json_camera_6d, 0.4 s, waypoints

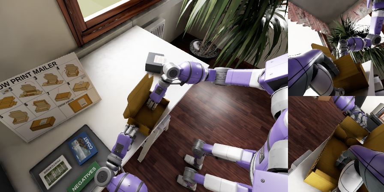R 75 44 804, -5 47 88, -61 69 -40, 67, tips 15 5 124, 21 88 124, 4 87 125, -12 82 122. L -44 185 671, 41 -25 88, -17 92 34, 34, tips 15 -22 124, 21 -71 125, 4 -72 125, -13 -72 122. Base. Camera 1464, 3 -52 -85
{"right": {"position": [0.075, 0.044, 0.804], "rotation": [0.794, 0.553, -0.253, -0.606, 0.687, -0.401], "gripper": 0.067, "thumb": [0.015, 0.005, 0.124], "index": [0.021, 0.088, 0.124], "middle": [0.004, 0.087, 0.125], "ring": [-0.012, 0.082, 0.122]}, "left": {"position": [-0.044, 0.185, 0.671], "rotation": [0.896, 0.293, -0.334, -0.174, 0.923, 0.343], "gripper": 0.034, "thumb": [0.015, -0.022, 0.124], "index": [0.021, -0.071, 0.125], "middle": [0.004, -0.072, 0.125], "ring": [-0.013, -0.072, 0.122]}, "base": [0.000, 0.000, 0.000]}

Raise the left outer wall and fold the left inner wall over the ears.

{"right": {"position": [0.076, 0.048, 0.813], "rotation": [0.794, 0.551, -0.255, -0.607, 0.704, -0.369], "gripper": 0.052, "thumb": [0.015, 0.011, 0.124], "index": [0.021, 0.082, 0.125], "middle": [0.004, 0.087, 0.125], "ring": [-0.012, 0.082, 0.122]}, "left": {"position": [-0.038, 0.170, 0.671], "rotation": [0.860, 0.441, -0.256, -0.327, 0.862, 0.387], "gripper": 0.034, "thumb": [0.015, -0.021, 0.124], "index": [0.021, -0.072, 0.125], "middle": [0.004, -0.071, 0.126], "ring": [-0.013, -0.072, 0.122]}, "base": [0.000, 0.000, 0.000]}
